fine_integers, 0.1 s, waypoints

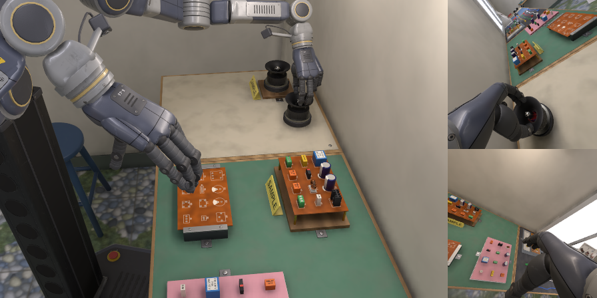R 356 -263 377, 0 0 -100, 100 0 0, 96, tips 15 -12 123, 21 106 124, 4 106 125, -13 107 122, -28 104 102. L 533 427 92, 0 1 -100, -41 91 1, 46, tips 15 -17 125, 24 -78 126, 6 -78 126, -10 -40 66, -21 -39 60. Base. Camera 555 -682 777, -18 75 -63, 98 21 -2
35601,-26292,37672,-22210,-22209,20,9600,1494,-1205,12306,2111,10566,12424,395,10633,12532,-1255,10669,12162,-2815,10436,10223,53323,42685,9237,6600,-30705,-99,4616,1478,-1680,12458,2366,-7773,12571,628,-7820,12551,-1020,-3999,6613,-2146,-3911,5951,0,0,0

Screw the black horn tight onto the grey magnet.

35658,-26232,37684,-22214,-22214,24,9600,1492,-1200,12307,2112,10562,12425,393,10631,12533,-1256,10666,12164,-2816,10434,10224,53329,42740,8977,6552,-30711,-94,5565,1321,-965,12454,2456,-8038,12501,630,-8087,12604,-1024,-4002,6621,-2121,-3910,5967,72,1,-3
